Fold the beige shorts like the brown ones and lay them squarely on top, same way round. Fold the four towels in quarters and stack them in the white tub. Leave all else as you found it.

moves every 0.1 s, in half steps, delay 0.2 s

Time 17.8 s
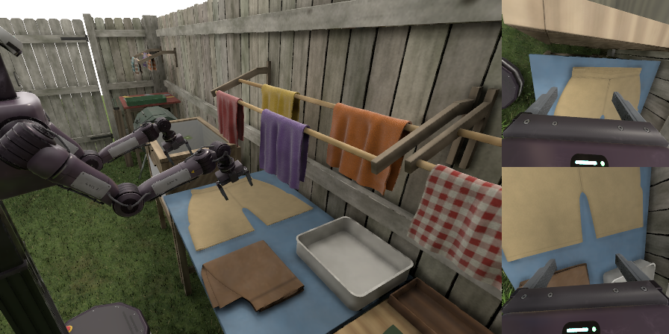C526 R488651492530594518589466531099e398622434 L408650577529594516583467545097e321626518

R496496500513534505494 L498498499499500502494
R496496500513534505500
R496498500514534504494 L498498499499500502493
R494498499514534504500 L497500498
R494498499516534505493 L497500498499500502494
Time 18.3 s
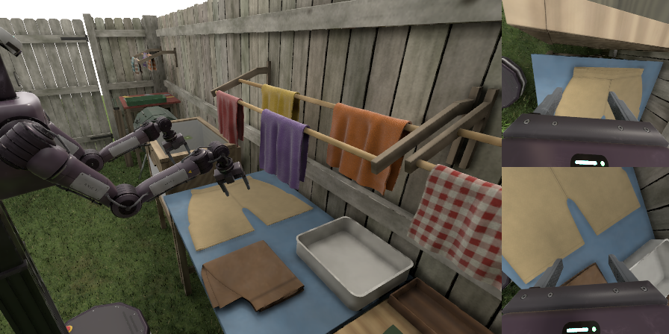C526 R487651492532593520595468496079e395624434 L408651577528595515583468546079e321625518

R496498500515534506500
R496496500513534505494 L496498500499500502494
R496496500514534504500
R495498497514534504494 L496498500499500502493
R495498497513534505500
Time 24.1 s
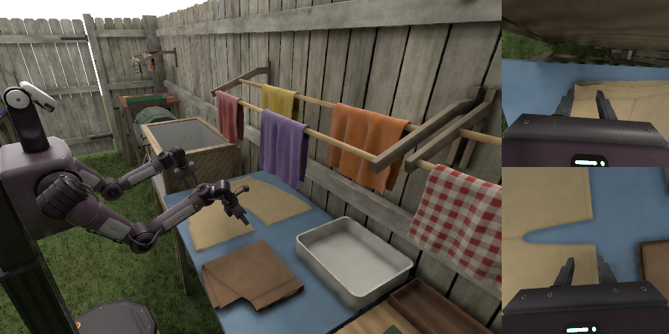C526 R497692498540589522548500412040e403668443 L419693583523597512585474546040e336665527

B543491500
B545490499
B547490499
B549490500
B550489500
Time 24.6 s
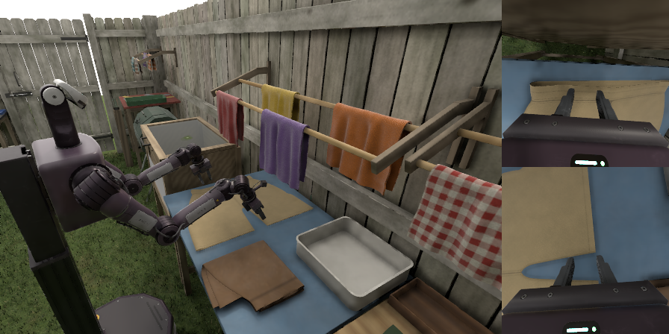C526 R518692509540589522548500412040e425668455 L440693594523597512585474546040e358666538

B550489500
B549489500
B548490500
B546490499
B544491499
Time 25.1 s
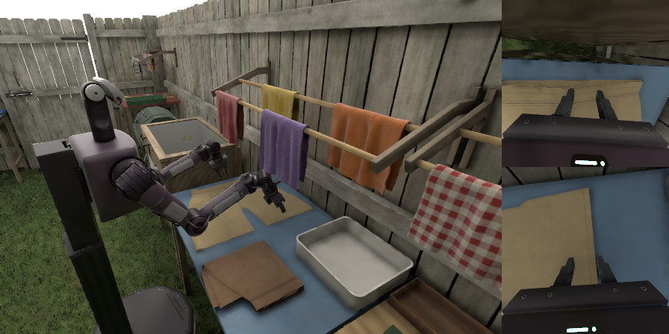C526 R542692522540589522548500412040e449668468 L465693607523597512585474546040e382666551

B541491500
B538492500
B534493500
B529494500
B524494500
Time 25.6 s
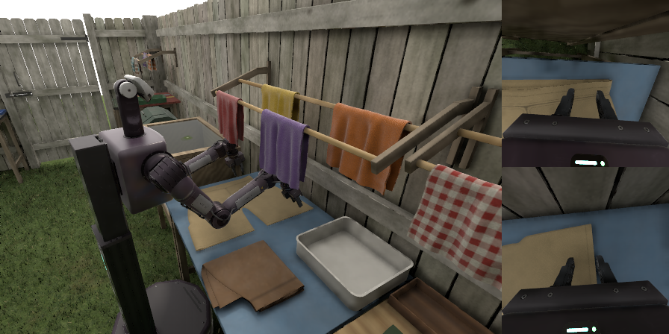C526 R563693533540589522547500412040e469668478 L485693618523597512585474546040e402666562

B520495500
B515497500
B509498500
B504499500
hold
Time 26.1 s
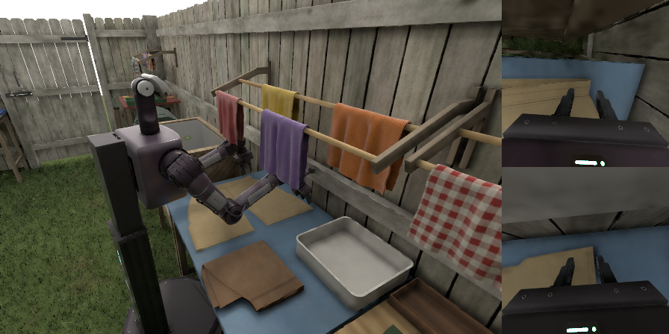C526 R573693538540589522547500412040e478668483 L496694623523597512585474546040e411666567

hold
hold
hold
R504510505 L498510499496500507500
R510518511 L494518499493500512500
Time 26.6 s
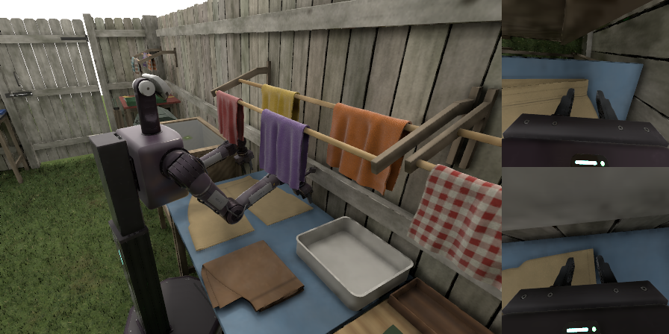C526 R573692538540589522547500412040e478668483 L496693623523597512585474546040e411666567

R511520513 L494520499494500515500
R509520512 L492520498493500517500
R507518509 L492518498491500515500
R506516506500500500500 L492518498492500514500
R503514507 L495516497492500514500
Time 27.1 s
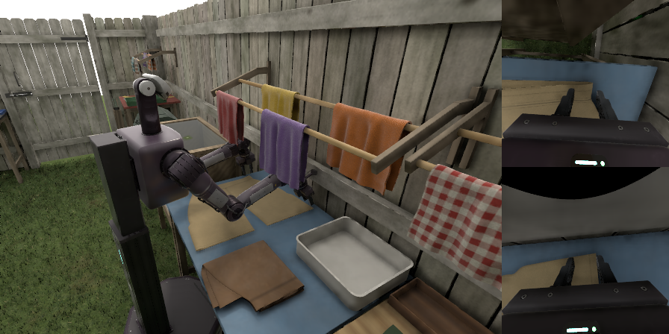C526 R577698541540589522547500412040e479666487 L495699623510599506587488547040e415661570

R502512504 L495512497492500514500
R502512501 L495510497
R500512500 L497510498
R498508499 L497510498
R498508499 L496508500
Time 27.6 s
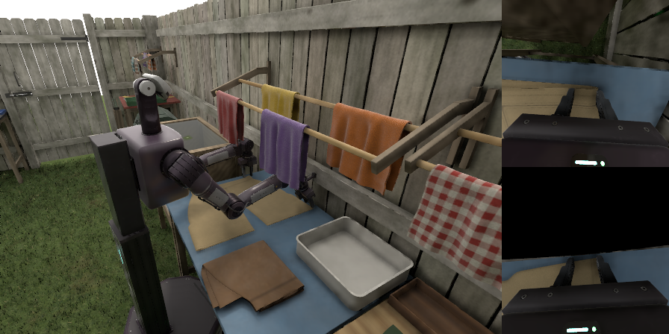C526 R578702542540589521547500412040e479666488 L494703623500600500588500548040e418657573

R498508499 L497508501
R498506499 L498508499
R498504499
hold
hold
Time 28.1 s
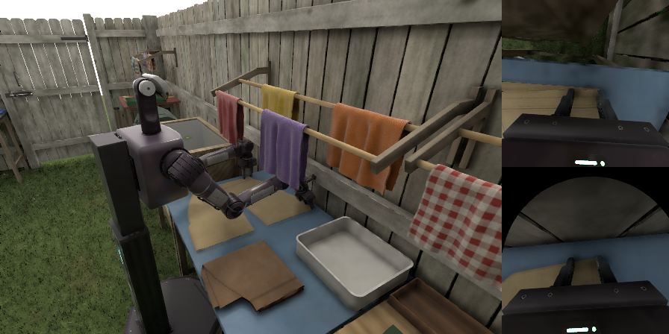C526 R578704542540589522548500412040e478666488 L494705623501600500588500548040e418657573

R498504499499500502495 L498506499502500501496
hold
L498506499500500500500
hold
hold
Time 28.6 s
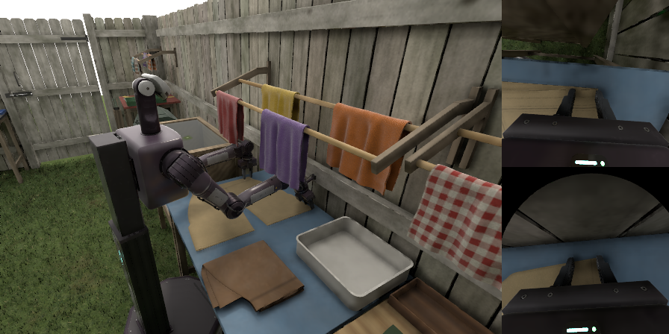C526 R578704542540589521548500412036e479666488 L494705623500600500588500548036e419657573

hold
R498504499502500501496 L498506499500500500495
hold
hold
hold
R497504501499500502496 L498506499501500498496
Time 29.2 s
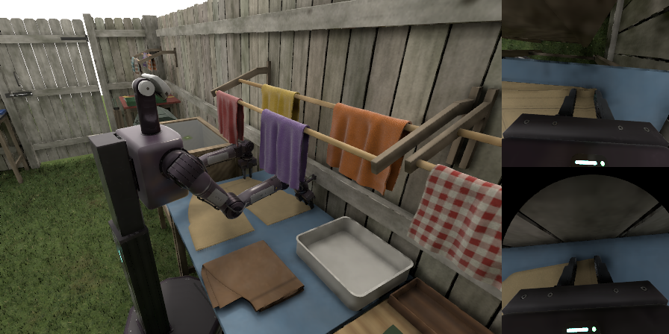C526 R578704542540589522548500412032e478666488 L494705623500600500588501548032e419657573

hold
L497506501500500500500
R498504499
R498504499500500500496 L498506499500500500495
hold
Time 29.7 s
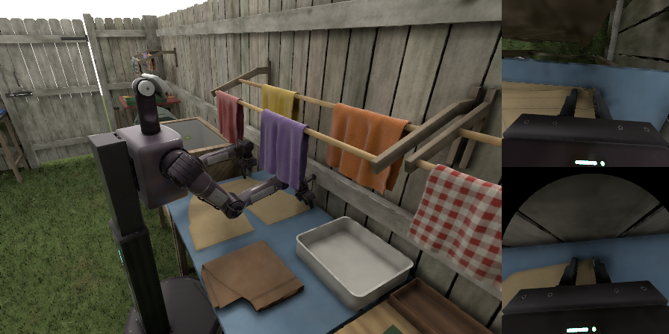C526 R578704542540589521548500412028e479665488 L494705623500600500588501548029e419657573

hold
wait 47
R497504501502500501495 L498506499501500498496
hold
hold
hold
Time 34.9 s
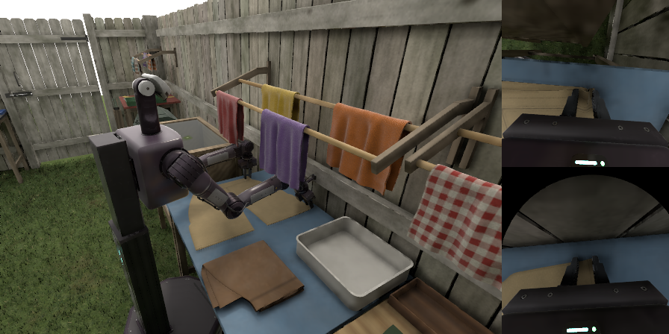C526 R578704543540589522548500412024e478666488 L494705623500600500588500547021e419657573

R498504499499500502500
hold
R498504499500500500496 L497506501500500500495
hold
hold
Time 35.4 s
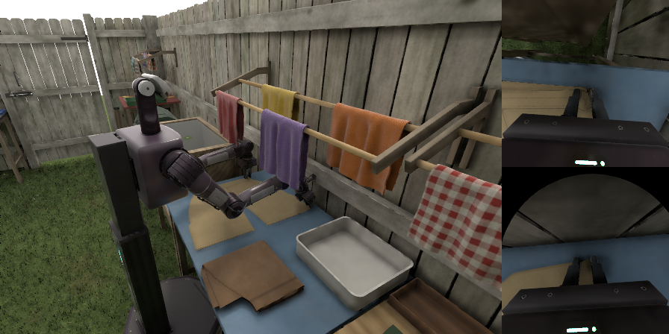C526 R578704543540589522548500412017e478666488 L494705623500600500588500547016e419657573

hold
R498504499499500502495 L498506499500500500495
hold
hold
hold
R498504499500500500494 L497506498500498500494
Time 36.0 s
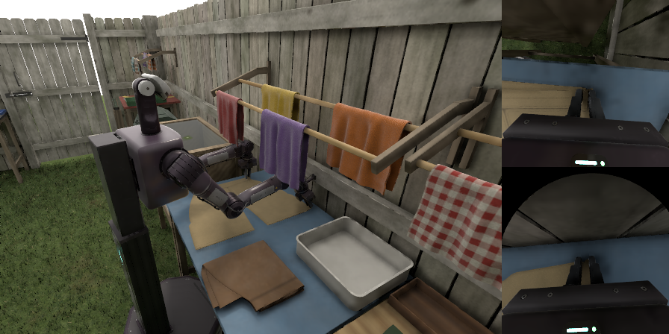C526 R578704543540589522548500412013e479665488 L494705623500600500588500547012e419657573

R498504499500500500494 L496506500500498500494
R498504496
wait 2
R499504497499502502490
hold
R498504496500500500500
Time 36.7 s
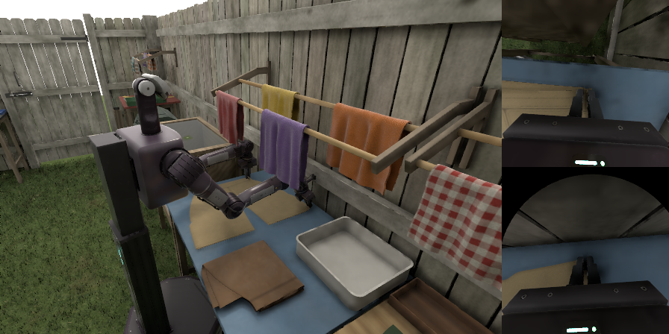C526 R578704543540589522548500412006e478665488 L494705623500600500588500548009e419657573

hold
hold
R499504497
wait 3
R498494496 L498500499502500497500
R498486496501502498500 L498494499505500491500
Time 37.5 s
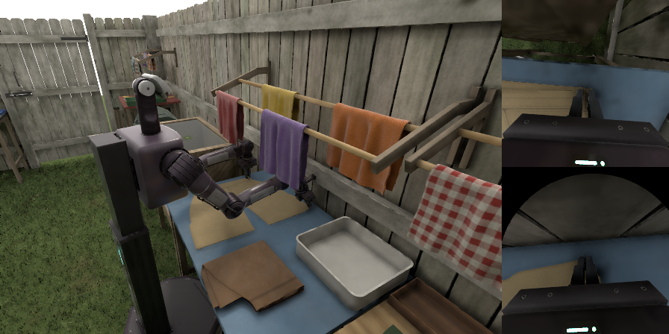C526 R578704543540589522548500412002e478666488 L494705623500600500588500548009e419657573

R497478493503502495500 L497488501506500490500
R492474493503500495500 L496484500506500490500
R491474492501500494500 L497482498507500488500
R491474492501500494500 L498482499507500488500
R489476491503500495500 L496484500507500488500
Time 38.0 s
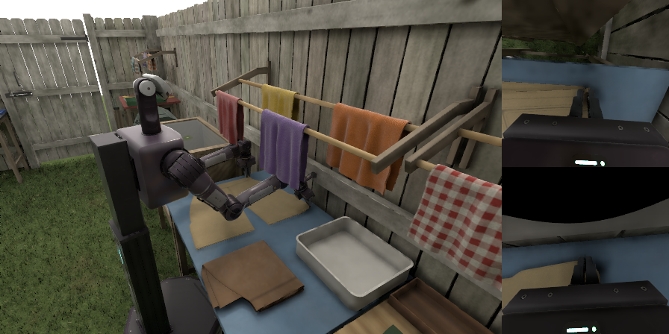C526 R577699542543587524548500412002e476668487 L494702623510599505587489547008e415662570

R487476490504500493500 L496484500508500486500
R482474487505500491500 L494484499509500485500
R477474484503500490500 L493482496509500485500
R473474482502502492500 L491482495509500485500
R475476480504502493500 L491484495509500485500
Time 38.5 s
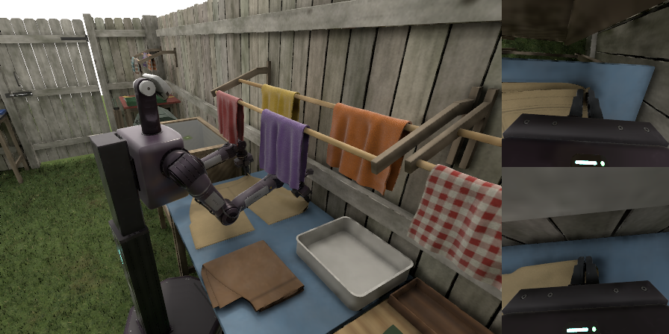C526 R573692539549583527548500412002e471672483 L494698622523597512585474546008e409668565

R484486488 L493490496
L497496498502500497500
hold
L497500501
hold
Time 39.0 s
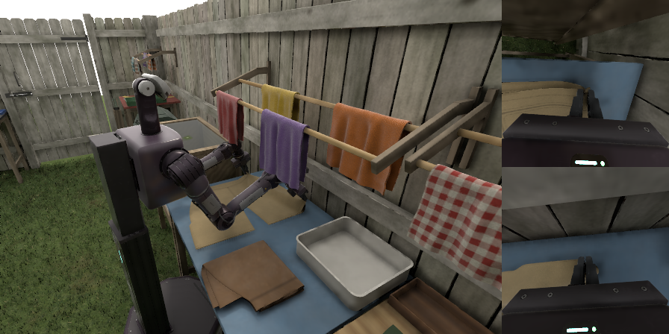C526 R570690536551581528548501412002e469674480 L493696622530594517583466545008e405671562

R497496498
hold
R495492497499500497500 L497496498501500498500
R490480494501500494500 L495490497503500495500
R484470488505500491500 L493484496505500491500
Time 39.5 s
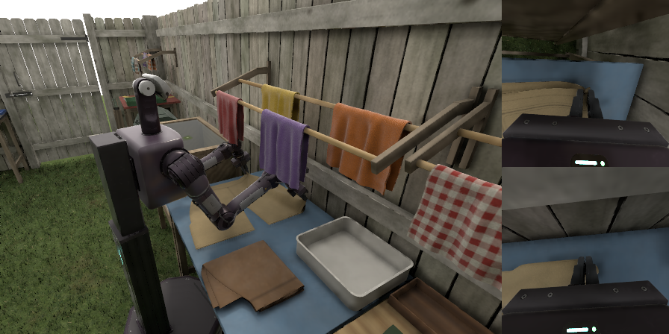C526 R569689536552581528548500412002e469674479 L493695622530594517583465545008e405671562

R479464485505500491500 L490480497504500489500
R478466487505500491500 L490480497504500489500
R479470488505500491500 L491484495505500491500
R479474488505500491500 L491486495505500491500
R478478487503500490500 L489486496506500490500
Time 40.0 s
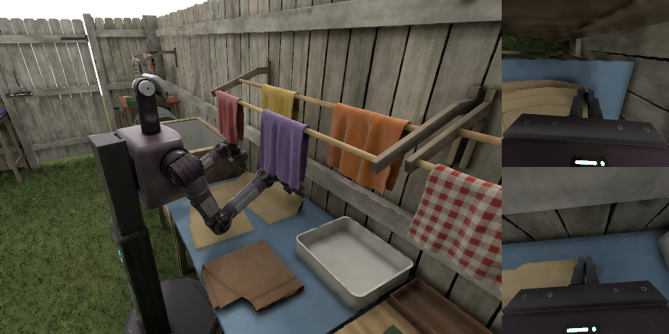C526 R564681533558575532548501412002e464677475 L491691621539590521579456543008e402674558

R476480486503500490500 L487484495506500490500
R475484483505500491500 L488484493506500490500
R472486484504500493500 L488486493506500490500
R472486484503502495500 L485486494505500491500
R472488484503502495500 L485486494505500491500
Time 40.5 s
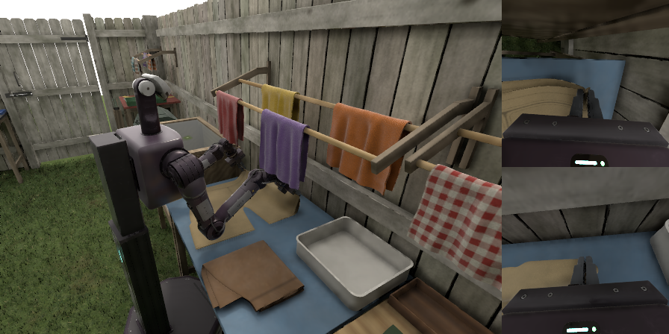C526 R557675529564569535548500412002e457680470 L488687619548584526574446540008e397677553

R472488484503500495500 L486488492504500489500
R472488484501500494500 L483488493504500489500
R471490483501500494500e473504486 L483486493505500491500
R469492482503500495500e464504490 L483488490505498491500
R468494483503500495500e463504485 L482488492506498490500
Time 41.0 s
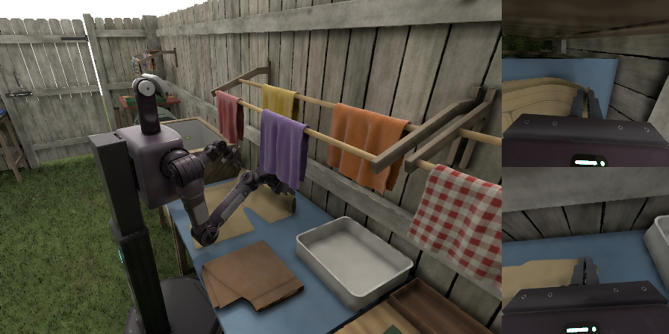C526 R551673525567565536548500412002e451682464 L484684617555579529569438537008e393679546

R471496485503500495500e471504483 L483490493505500491500
Re483502493
L497498498
R501500498
hold
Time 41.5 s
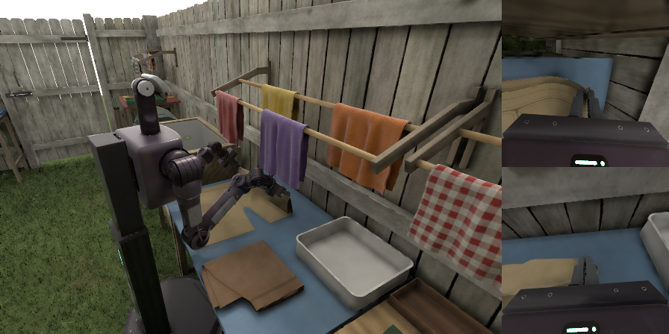C526 R545672522569562538548500412002e444682460 L482682616559574532565433535008e390680542

hold
hold
hold
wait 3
Le496500511
hold
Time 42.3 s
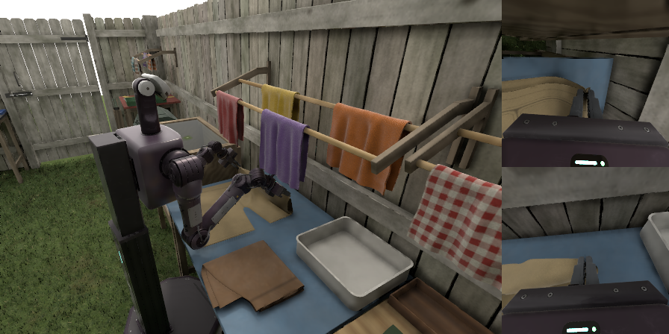C526 R546672522569562538548500412002e444682460 L482682616559574532566433535008e390680542

Le495502516
hold
hold
hold
B499500500
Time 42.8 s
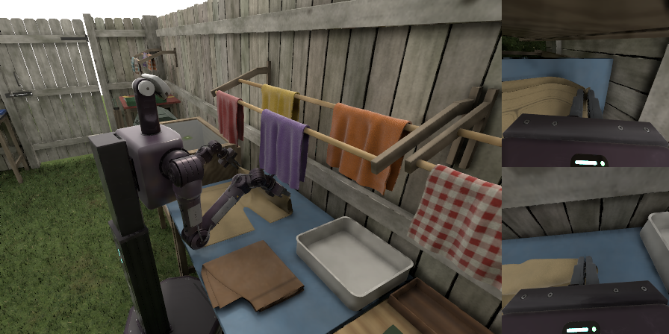C526 R546672522569562538548500412002e444682460 L482682616559574532566433535008e389680544

B493501500
B481504500
B468507500
B456509501
B447510501
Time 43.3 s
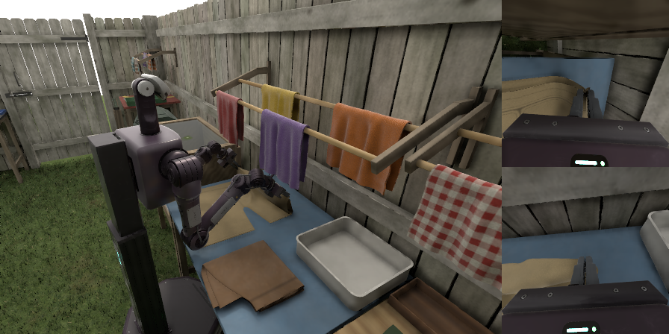C526 R542673520568562538548500412002e437682456 L478683614558575532566434536008e382680540

B442511501
B440512501
B441512501
B445511501
B453510500
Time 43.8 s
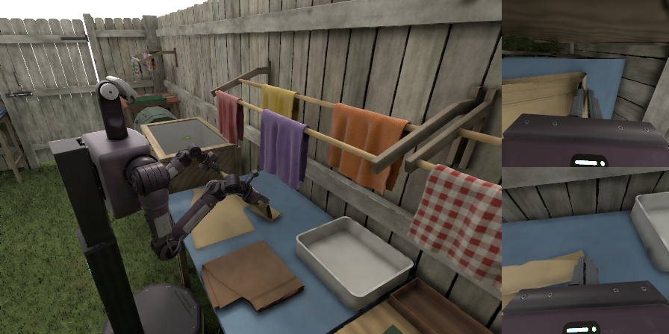C526 R514672505569562538548500412002e409682441 L449682598559574532565433536008e354680525

B462508500
B474505500
B487502501
hold
hold
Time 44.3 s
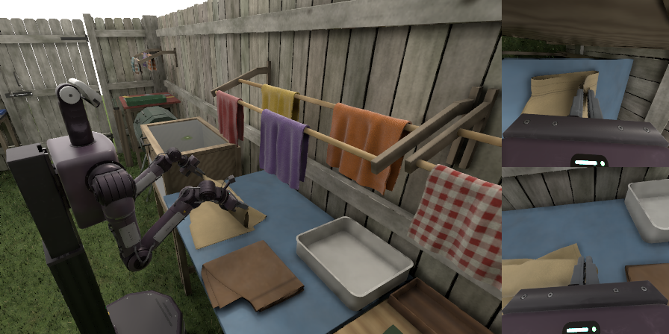C526 R494672495569562538548500413002e393682433 L430682588559574532565433536008e338680516

hold
hold
hold
R495496497
hold
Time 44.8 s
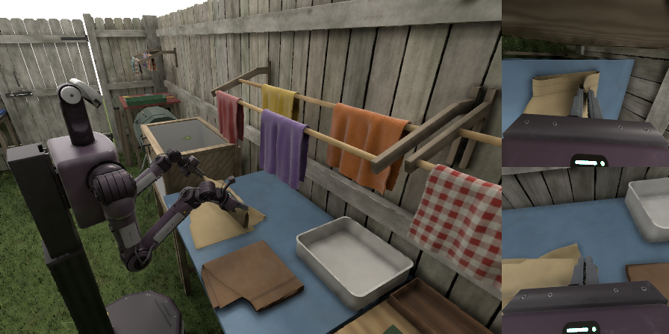C526 R495672495569562538549500413002e393682433 L430682588558574532565433536008e338680516

hold
hold
hold
hold
R498496499
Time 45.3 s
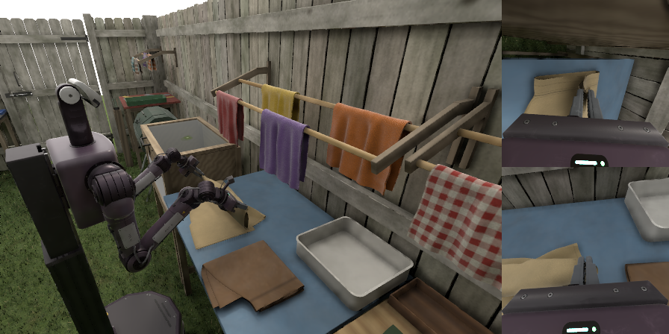C526 R495672495569562538549500413002e394682432 L430682588558574532565433536008e338680516

R498490499e503492502 L498500499e497494501
R498484499e501484503 Le493486500
R498478499e498478503 Le490480501
R497474498e501474503 Le488476500
R497468498e501468503 L498500499e488472500
R498464499e502464501 Le486466501
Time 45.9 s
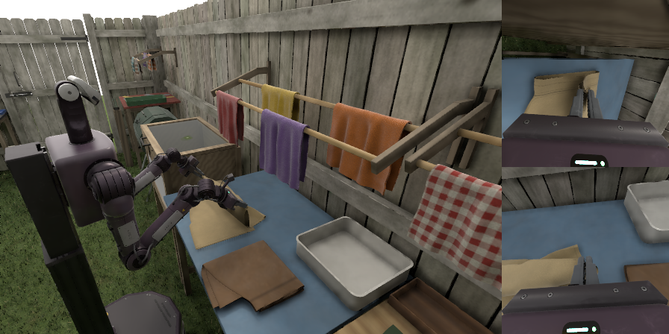C526 R495669495569562538549500413002e394678432 L430682588558574532565433536008e335676516

R498460499e502460501 Le484464500
R498458499e501460503 Le486462501
R498458499e501460503 Le486462501
R499458497e503460502 Le488462500
R499460497e502460501 Le490462501
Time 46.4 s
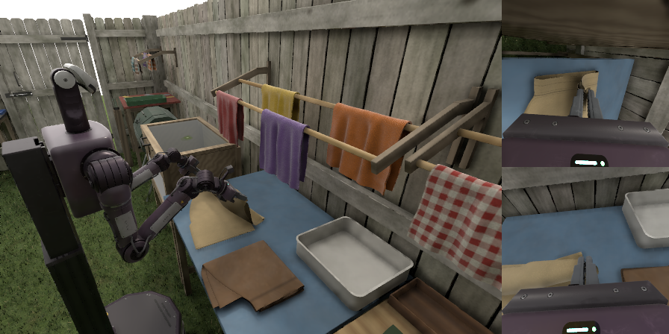C526 R494658495568562539549500413002e394667433 L430682588559574532565433536008e331667515

R499462497e502462501 Le489462503
R498464499e502466501 Le492466502
R498468499e503470502 Le495472501
R499474497e504476500 Le496478502
R499480497e504482500 L498496499e498484503
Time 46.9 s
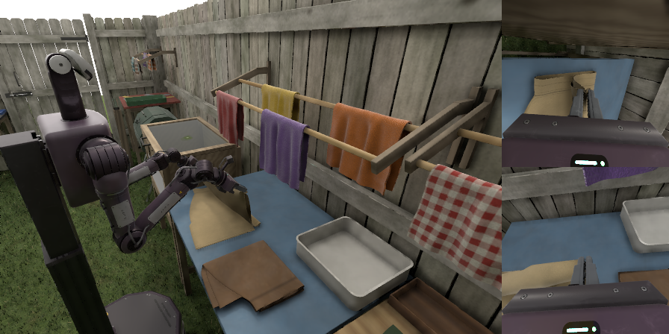C526 R494648495568562539549501413002e393657433 L430682588559574532565433536008e328657515

R499486497e504490500 Le500490504
Re505496499
hold
hold
hold
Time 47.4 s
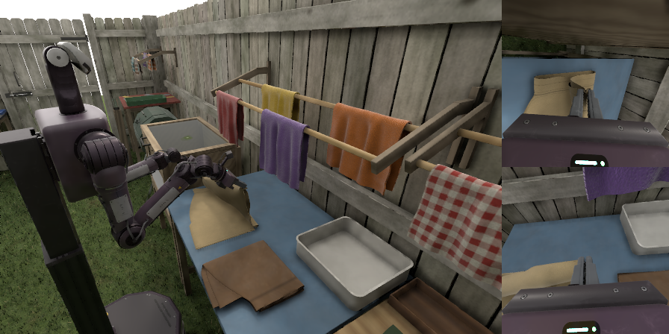C526 R494645495568562539549501413002e393655433 L430682588559574532565433536008e328654515

R500496496
hold
R482500487 L496498500
R459506476499502502500 L491500499501500498500
R447512468 L489502498502500497500
R445516467497502501500 L490502497502500497500
R446518470496502502500 L491504499502500497500
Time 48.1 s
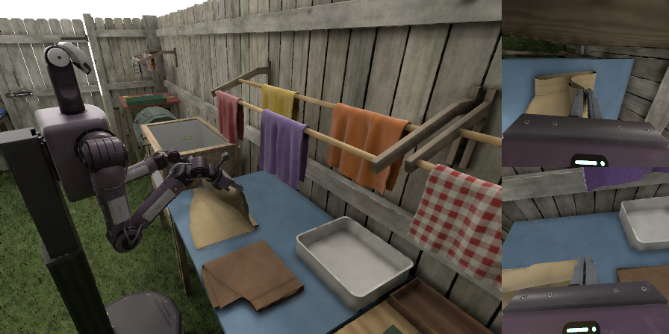C526 R487647491568563538548501412002e389655425 L429683588560573532564432535008e327655513

R447520471 L495504501504500498500
R452524471498500503500 L496506500504500498500
R451524473 L492506498502498497500
R453524474499502502500 L491506499502498497500
R454526475498502503500 L494504499502500497500
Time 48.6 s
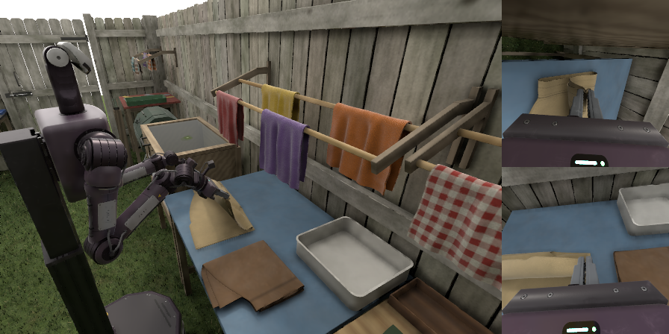C526 R474653484566565536548500412002e378651412 L428685587562571534562430534008e324655512

R457528474 L496506500502500497500
R459530476498500503500 L496508500502500497500
R459536476497500505500 L494510499502500497500
R457538474497500505500 L494510499502500497500
R459542476497500505500 L496510500
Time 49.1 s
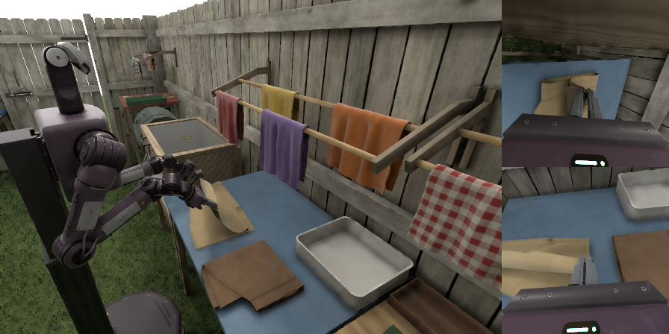C526 R462661478564568535547500412002e364644401 L427687587564568535560427532008e322655510

R460544477497500505500 L495510501502500497500
R465546477497502505500 L495512501
R467546478497502505500 L496512500502498497500
R470544480495500504500 L496512502502498497500
R475544483495500504500 L496512502502500497500
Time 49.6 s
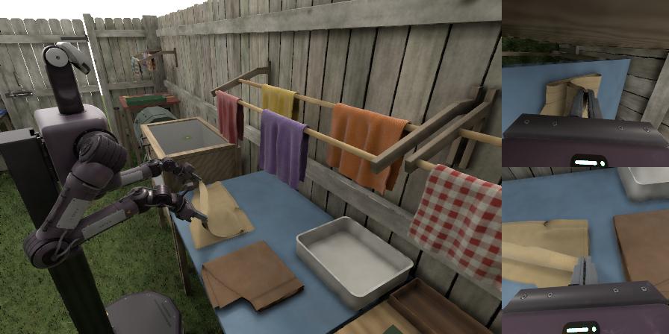C526 R452673473561572533547501412002e355634393 L426691587566566536558425531008e321655509

R480542486 L496510502
R485542486498500503500 L496510502
R485540486497500505500 L496512502
R487540487 L496512502
R488540488496502502500 L495510504
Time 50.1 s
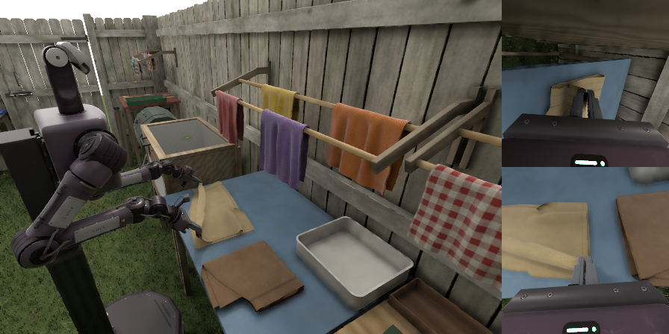C526 R446685470558575532548501412002e353630389 L426694587567565536557424531008e320655509

R488542488496502502500 L495510504
R490540489496500502500 L495512504
R491540488495500504500 L497512505
R494540490 L498512503
R496540491498502503500 L498510503
